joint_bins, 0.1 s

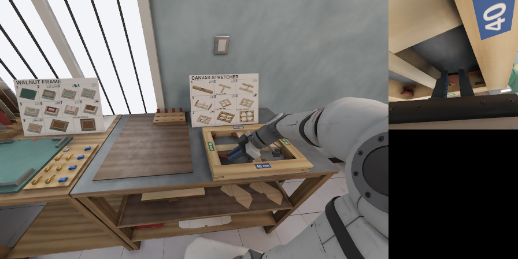R joints 9 -3 126 39 66 65, 415 76 32, 4 58 -82, -100 7 -1, 19. Torso joints 255. Base. Camera 9 166 461, 79 15 -60, 18 -98 0

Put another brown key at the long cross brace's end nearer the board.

126 130 127 129 126 128 40 128 128 128 128
